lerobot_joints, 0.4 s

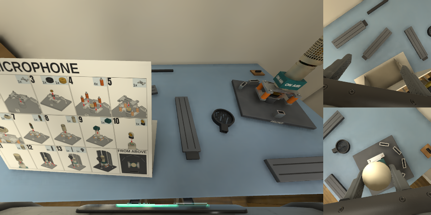R joints 129 68 -108 63 115 -103 -61, 452 -472 245, 18 33 -93, 88 -48 0, 53. L joints 135 38 -98 75 121 -103 -3, 464 197 361, 18 -18 -97, -71 -70 0, 110. Torso joints 294. Base. Head 0 50. Camera 117 0 363, 64 0 -77, 0 -100 0
{"right_j1.pos": 129.3, "right_j2.pos": 68.2, "right_j3.pos": -108.2, "right_j4.pos": 63.3, "right_j5.pos": 115.2, "right_j6.pos": -103.2, "right_j7.pos": -60.8, "right_grip.pos": 48, "left_j1.pos": 134.8, "left_j2.pos": 37.8, "left_j3.pos": -98.1, "left_j4.pos": 74.7, "left_j5.pos": 121.2, "left_j6.pos": -102.6, "left_j7.pos": -3.2, "left_grip.pos": 100, "t1.pos": 294.4, "forward.pos": 0.0, "left.pos": 0.0, "turn_left.pos": 0.0, "pan.pos": 0.0, "tilt.pos": 49.9}

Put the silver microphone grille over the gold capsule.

{"right_j1.pos": 128.7, "right_j2.pos": 68.9, "right_j3.pos": -108.2, "right_j4.pos": 64.4, "right_j5.pos": 115.0, "right_j6.pos": -102.4, "right_j7.pos": -60.8, "right_grip.pos": 44, "left_j1.pos": 134.8, "left_j2.pos": 37.8, "left_j3.pos": -98.1, "left_j4.pos": 74.7, "left_j5.pos": 121.2, "left_j6.pos": -102.6, "left_j7.pos": -3.2, "left_grip.pos": 100, "t1.pos": 294.4, "forward.pos": 0.0, "left.pos": 0.0, "turn_left.pos": 0.0, "pan.pos": 0.0, "tilt.pos": 49.9}
